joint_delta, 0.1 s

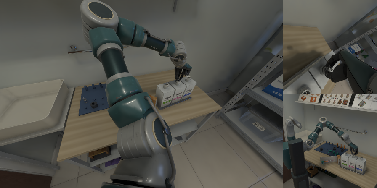R joints 134 44 67 115 -89 -36 -48, -129 -615 201, -8 6 -100, -65 -76 1, 13, tips 15 32 125, 24 59 126, 7 62 125, -11 43 56, -22 41 51. Torso joints 602. Base. Head -84 45. Camera 59 -87 566, 7 -70 -71, -99 -10 0

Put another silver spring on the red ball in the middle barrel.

R506500497502514499479504t500498500i500503500m500503500r500500500l501500500 B500500500
